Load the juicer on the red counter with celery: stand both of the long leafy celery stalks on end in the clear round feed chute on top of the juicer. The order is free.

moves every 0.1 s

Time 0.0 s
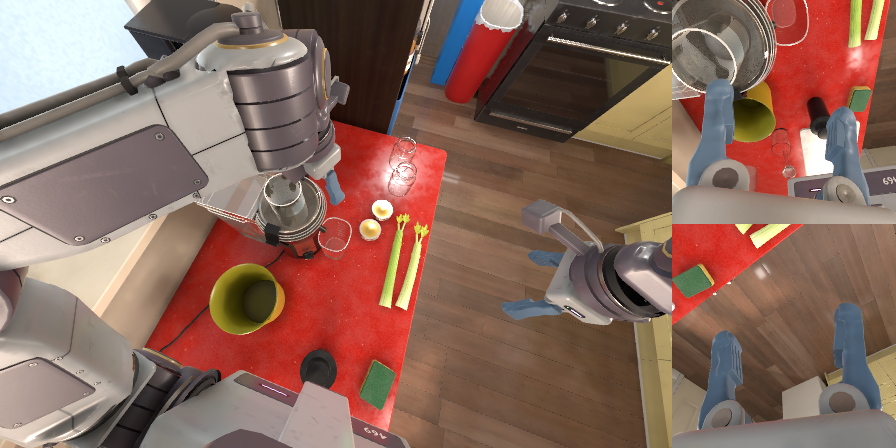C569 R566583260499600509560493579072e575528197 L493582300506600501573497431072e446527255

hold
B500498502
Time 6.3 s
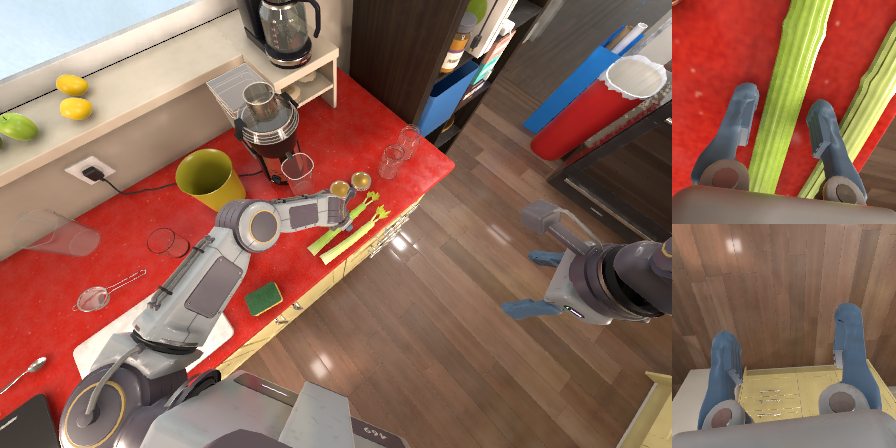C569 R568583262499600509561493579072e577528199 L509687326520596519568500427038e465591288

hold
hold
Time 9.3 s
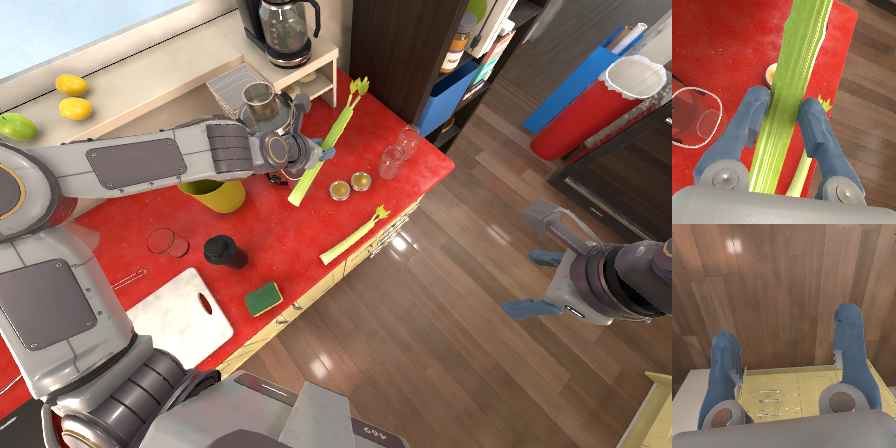C569 R568583262499600509561493579072e577528199 L497608341550564558575500434022e424546279

L478441524514497489500
L476443525514497488500
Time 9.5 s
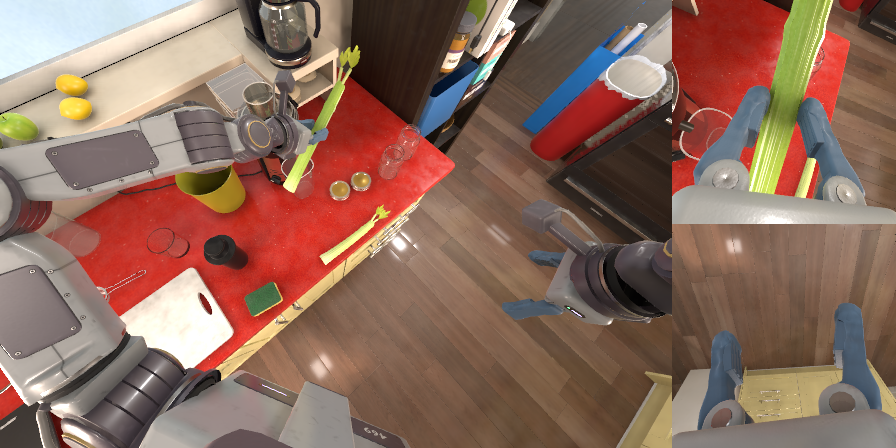C569 R568583262499600509561493579072e577528199 L493597345553556564576501436022e419545276

L473445527514497488500
L471447529515496488500
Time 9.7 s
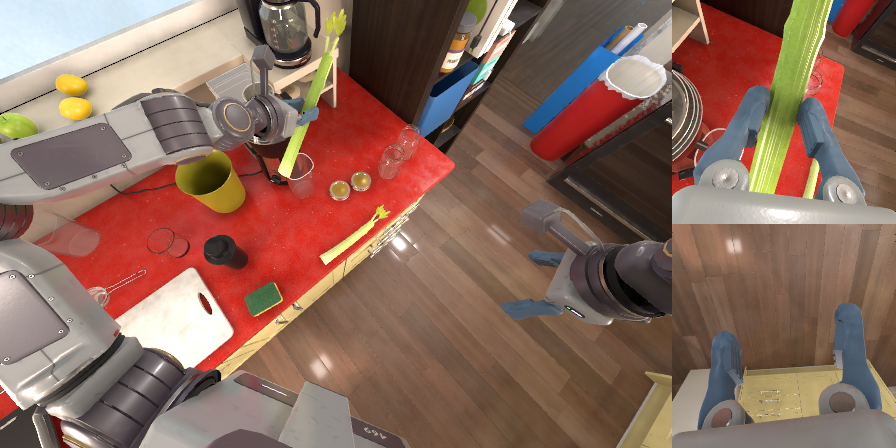C569 R568583262499600509561493579072e577528199 L487585351556544570578500437022e414546274

L469450532516496488500
L467453534517496487500
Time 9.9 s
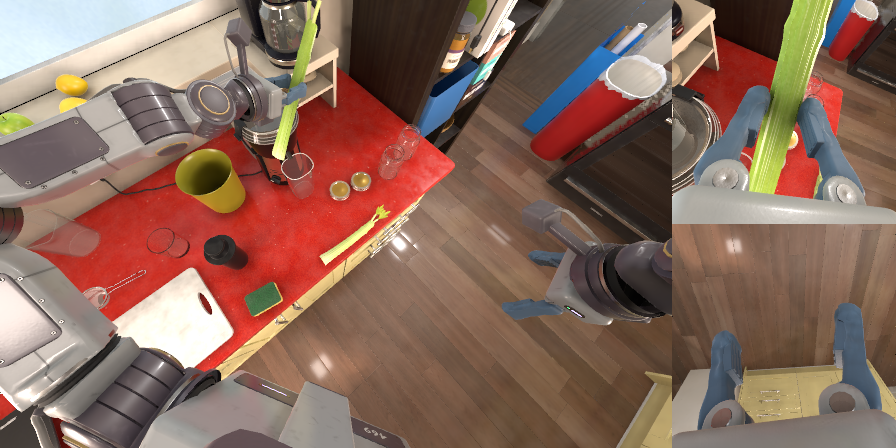C569 R568583262499600509561493579072e577528199 L483579355557536574579500439022e410547273

L465457536517496487500
L463462538518496487500
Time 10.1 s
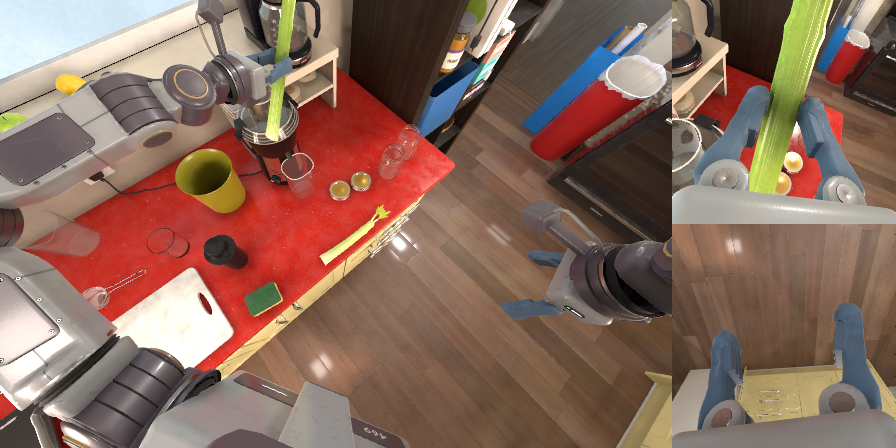C569 R568583262499600509561493579072e577528199 L476569363558521579581500441022e406550272

L462468540518496487500
L461475542519496487500
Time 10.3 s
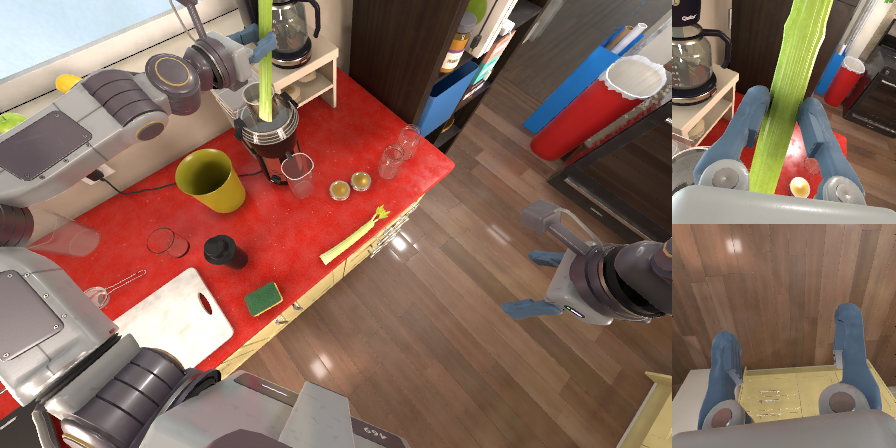C569 R568583262499600509561493579072e577528199 L469564370557508582582500443022e405553274

L462484540518496488500
L466491537516496490500
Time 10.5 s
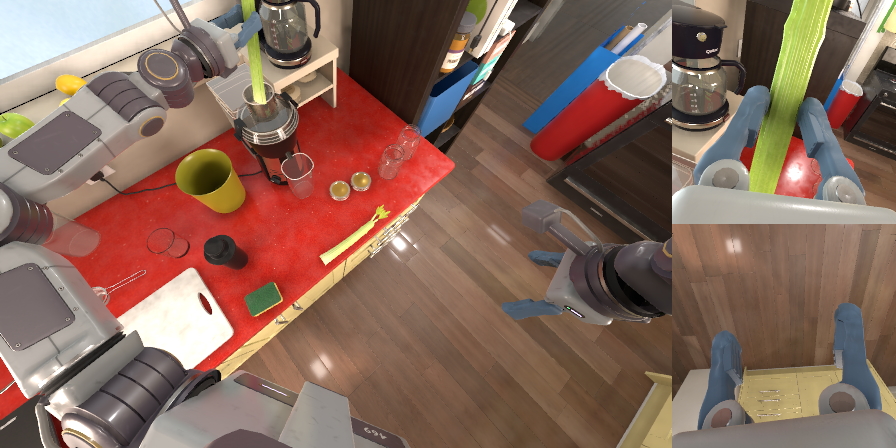C569 R568583262499600509561493579072e577528199 L464561375556498583583500444022e405557276

L473497528512497492500
L482500520509498494500
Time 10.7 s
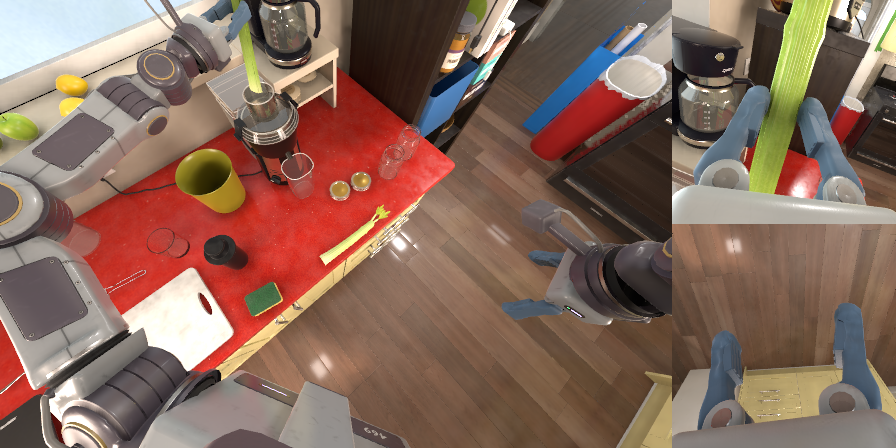C569 R568583262499600509561493579072e577528199 L458560382553487584584500446022e406561279

L490502511
hold
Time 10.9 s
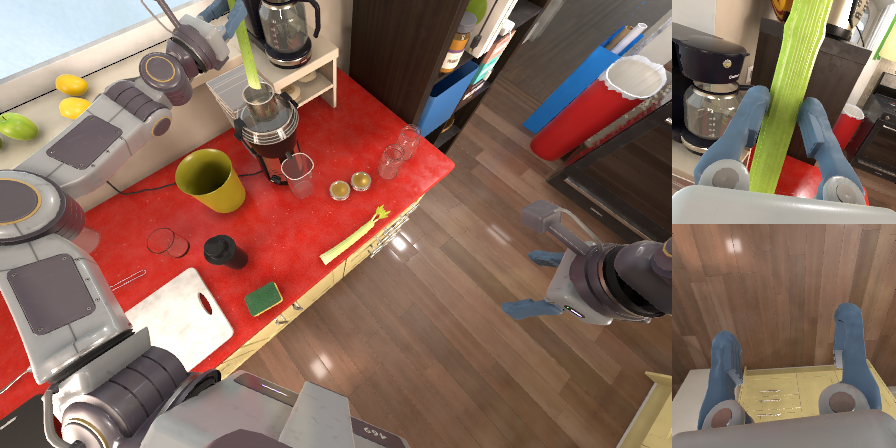C569 R568583262499600509561493579072e577528199 L456560384553484583585500447022e407564281

hold
hold
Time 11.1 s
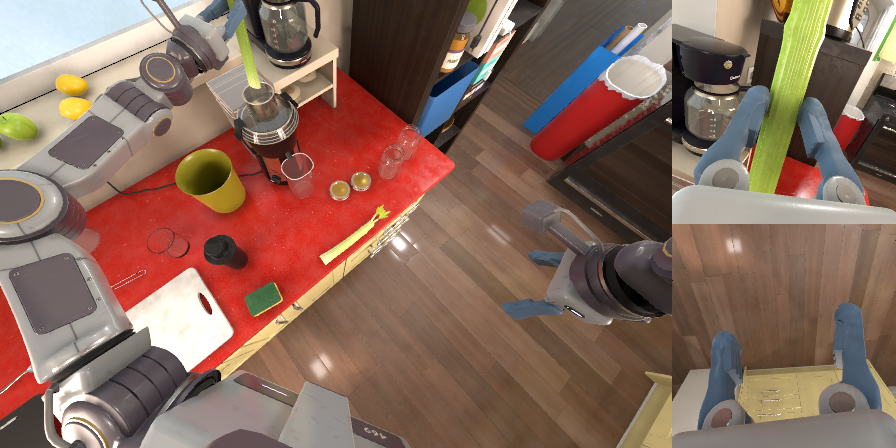C569 R568583262499600509561493579072e577528199 L456560384552483583585500447022e407564281

L501507502
L502515503
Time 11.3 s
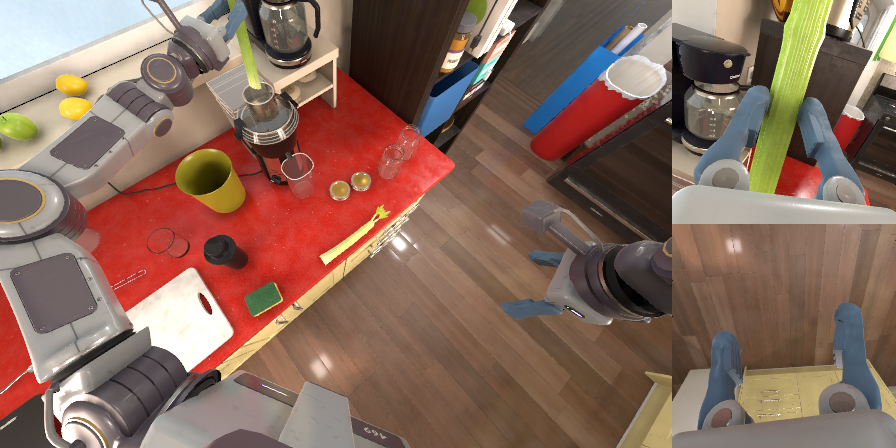C569 R568583262499600509561493579072e577528199 L456561384553483583585500447022e408564281

L502523503
L501529502
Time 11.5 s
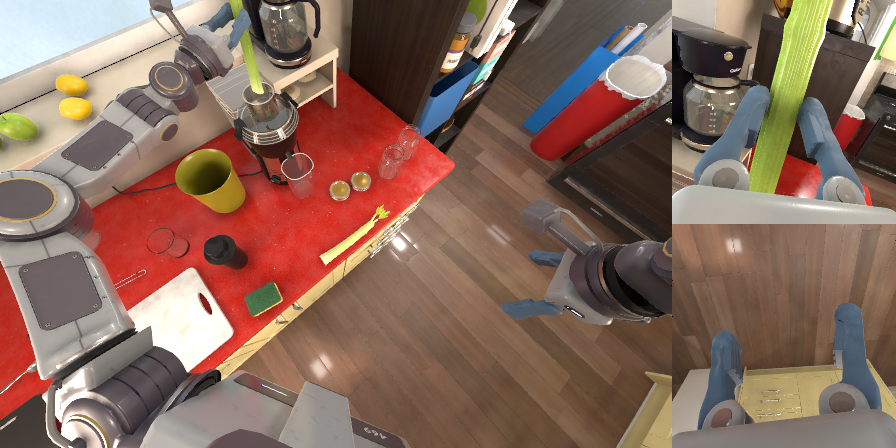C569 R568583262499600509561493579072e577528199 L457566385552483584585500447022e408566282

L500535501
L500541501
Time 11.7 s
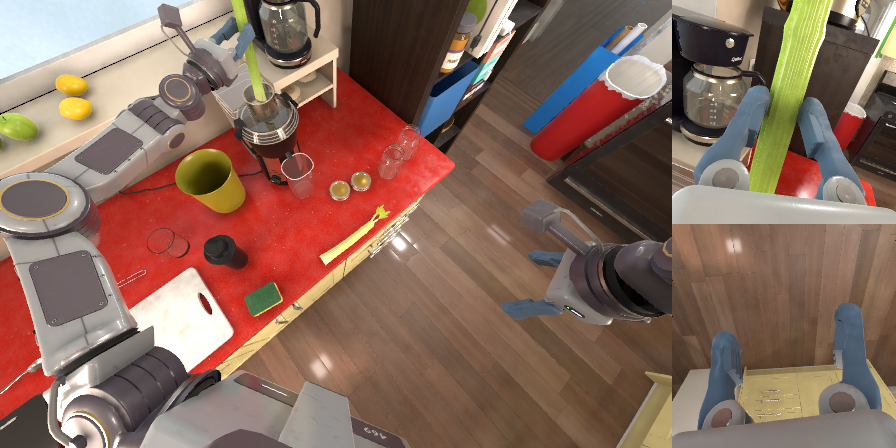C569 R568583262499600509561493579072e577528199 L457572385552483584585500447022e408568283

L501545501
L501547501
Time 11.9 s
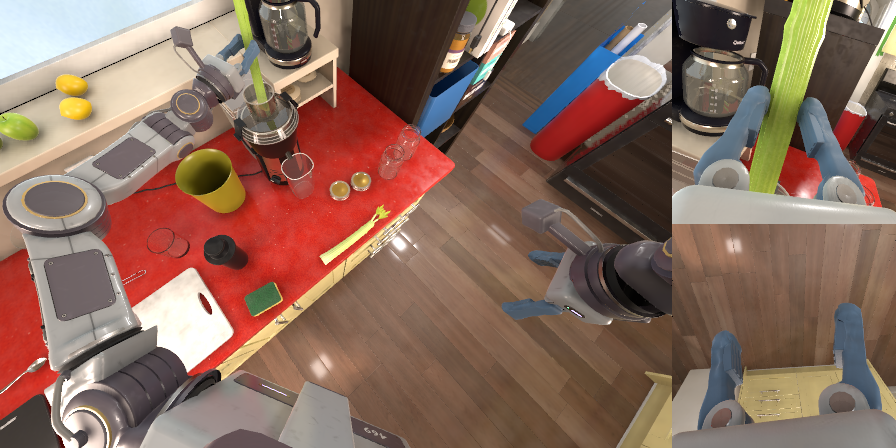C569 R568583262499600509561493579072e577528199 L457580385552484584585500447022e409572284

L501543500
L500538500
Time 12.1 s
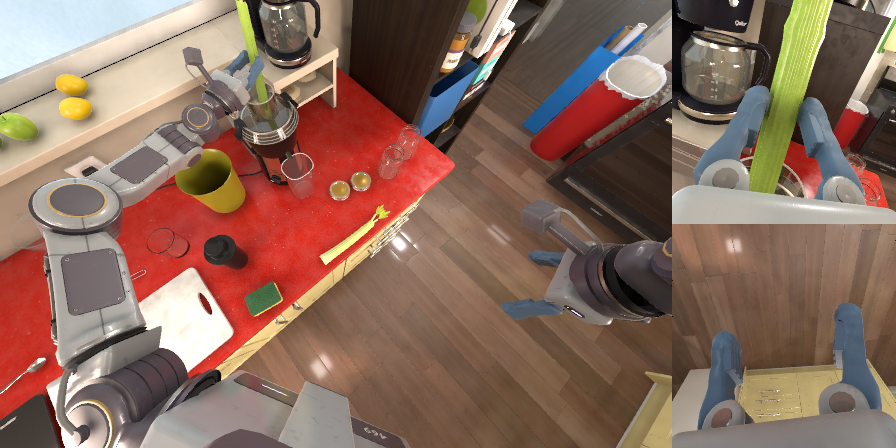C569 R568583262499600509561493579072e577528199 L457587385553483583585500447022e410576286

L500530500
L500524501
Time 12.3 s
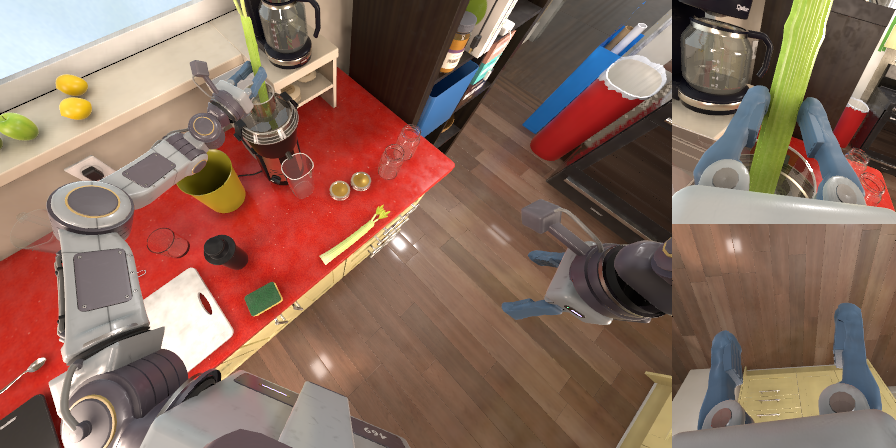C569 R568583262499600509561493579072e577528199 L457593385553484583585500447022e411579287

L501517501
L500513501
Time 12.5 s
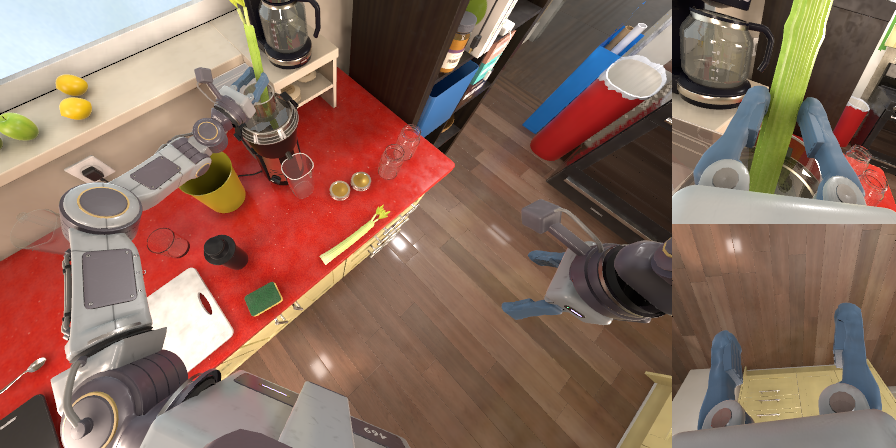C569 R568583262499600509561493579072e577528199 L457595385553484583585500447022e412581287

L500507500
hold
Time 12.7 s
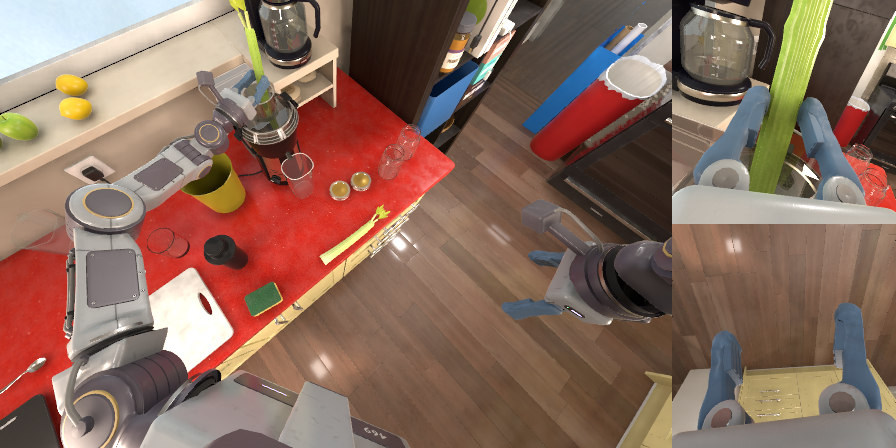C569 R568583262499600509561493579072e577528199 L457597385553484584585500447022e413583288

hold
hold
L500500500501500500522
